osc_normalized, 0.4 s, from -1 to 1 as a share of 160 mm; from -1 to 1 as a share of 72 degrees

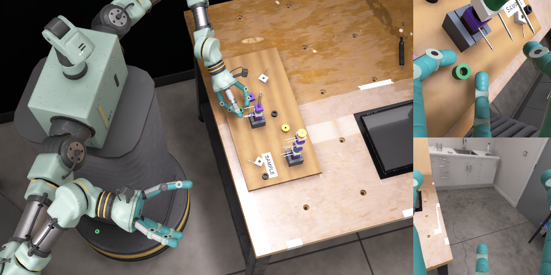R 419 -371 563, 100 3 -7, 0 -94 -34, 142, tips 0 -82 147, 71 41 147, -71 41 147. L 448 188 62, 57 -53 -63, 23 -63 74, 59, tips 0 62 147, 37 -22 146, -7 -4 147. Camera 583 -677 1749, -12 40 -91, 97 23 -2

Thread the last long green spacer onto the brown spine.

[0.002, 0.000, -0.001, 0.000, 0.000, 0.000, -1.00, 0.000, 0.000, 0.000, 0.000, 0.000, 0.000, 0.000, 0.000, 0.000, -0.002, 0.001, -0.003, 0.001, 0.004, 0.000, 0.18, 0.000, 0.000, 0.000, 0.000, 0.000, 0.000, 0.000, 0.000, 0.000]
